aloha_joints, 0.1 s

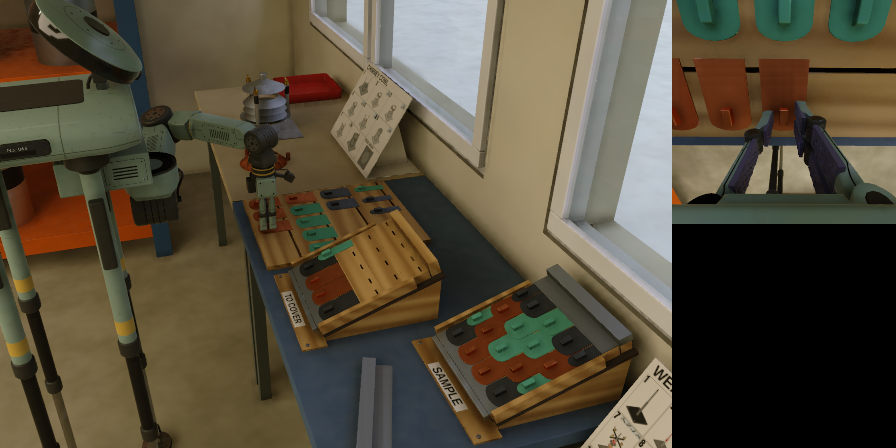R joints -85 98 75 139 73 94 -53, 522 73 27, 0 0 -100, -5 -100 0, 26. Torso joints 575. Base. Camera 169 -1491 942, 29 81 -50, 94 -34 0
[-1.481, 1.712, 1.302, 2.423, 1.274, 1.635, -0.917, 0.22, 0.575, 0.000, 0.000, 0.000]

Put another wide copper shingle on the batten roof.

[-1.482, 1.707, 1.316, 2.428, 1.288, 1.629, -0.918, 0.22, 0.575, 0.000, 0.000, 0.000]
